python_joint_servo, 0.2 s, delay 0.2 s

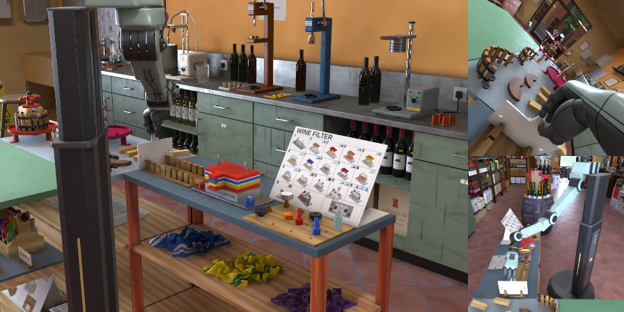R joints -89 53 37 29 -53 -57, -3 809 156, 4 20 -98, -68 72 12, 8, tips 20 44 147, 30 71 149, 8 71 149, -13 49 79. Torso joints 699. Base. Camera 353 -1784 763, 0 96 -27, 100 0 -1
arm.servo_j([-1.562, 0.920, 0.641, 0.501, -0.929, -0.990])
arm.gripper.move(0.008)
arm.move_thumb(0.020, 0.044, 0.147)
arm.move_index(0.030, 0.071, 0.149)
arm.move_middle(0.008, 0.071, 0.149)
arm.move_ring(-0.013, 0.049, 0.079)
torso.move(0.699)
base.move(0.000, 0.000, 0.000)

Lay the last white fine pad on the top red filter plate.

arm.servo_j([-1.562, 0.922, 0.616, 0.511, -0.908, -1.005])
arm.gripper.move(0.000)
arm.move_thumb(0.021, 0.054, 0.144)
arm.move_index(0.030, 0.066, 0.148)
arm.move_middle(0.008, 0.065, 0.147)
arm.move_ring(-0.013, 0.048, 0.076)
